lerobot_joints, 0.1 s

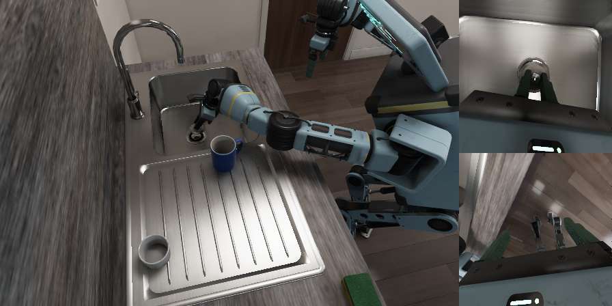R joints 143 1 -68 82 -73 114 -92, 429 46 1073, 0 0 -100, 0 -100 0, 110. L joints 125 22 -100 46 -109 69 -116, 777 312 815, 40 28 -88, 57 -82 0, 19. Torso joints 296. Camera 198 963 1714, 34 -52 -78, -84 -54 0
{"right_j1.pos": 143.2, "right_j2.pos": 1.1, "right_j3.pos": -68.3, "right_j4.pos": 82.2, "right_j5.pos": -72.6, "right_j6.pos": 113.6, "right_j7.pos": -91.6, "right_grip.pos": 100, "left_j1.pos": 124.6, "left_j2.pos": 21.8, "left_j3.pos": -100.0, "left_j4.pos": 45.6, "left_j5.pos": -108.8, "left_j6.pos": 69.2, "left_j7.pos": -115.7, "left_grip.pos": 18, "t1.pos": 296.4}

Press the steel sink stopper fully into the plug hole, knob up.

{"right_j1.pos": 143.2, "right_j2.pos": 1.1, "right_j3.pos": -68.2, "right_j4.pos": 82.3, "right_j5.pos": -72.6, "right_j6.pos": 113.6, "right_j7.pos": -91.5, "right_grip.pos": 100, "left_j1.pos": 121.5, "left_j2.pos": 19.5, "left_j3.pos": -100.0, "left_j4.pos": 40.0, "left_j5.pos": -109.0, "left_j6.pos": 65.8, "left_j7.pos": -117.6, "left_grip.pos": 0, "t1.pos": 296.2}
